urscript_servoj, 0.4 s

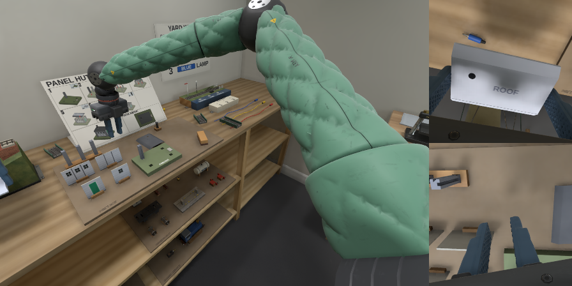R joints 116 21 -122 87 -61 66 24, 863 -18 104, 1 10 -100, 50 -86 -8, 25. L joints 100 60 -88 119 -71 99 -101, 629 275 160, -16 -5 -99, 31 -95 0, 105. Torso joints 504. Camera 140 -41 481, 72 -41 -56, -49 -87 1
servoj([2.0208, 0.3736, -2.1210, 1.5138, -1.0667, 1.1584, 0.4121]) # right
rq_move(198) # right
servoj([1.7390, 1.0446, -1.5294, 2.0738, -1.2455, 1.7252, -1.7665]) # left
rq_move(11) # left
set_torso([0.504])

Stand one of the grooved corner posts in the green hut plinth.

servoj([2.0041, 0.1845, -2.1377, 1.3512, -1.0259, 1.2265, 0.6244]) # right
servoj([1.7403, 1.0422, -1.5290, 2.0749, -1.2448, 1.7256, -1.7629]) # left
rq_move(34) # left
